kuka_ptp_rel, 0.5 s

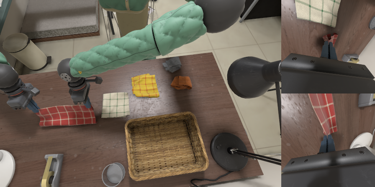R joints 98 50 -111 103 -102 59 -47, 848 -273 97, 32 8 -94, 92 23 33, 2. L joints 102 20 -116 103 76 -68 11, 787 -33 96, 32 8 -94, 92 23 33, 3. Torso joints 583. Base. Camera 963 257 740, -39 -7 -92, -16 99 -1

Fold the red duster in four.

R: PTP_REL {A1 -3.35, A2 5.44, A3 -1.37, A4 8.20, A5 -18.38, A6 -7.71, A7 11.72}
R: GRIP(0.8)
L: PTP_REL {A1 -0.51, A2 -2.88, A3 -4.42, A4 6.32, A5 -14.88, A6 -2.61, A7 14.67}
L: GRIP(3.9)
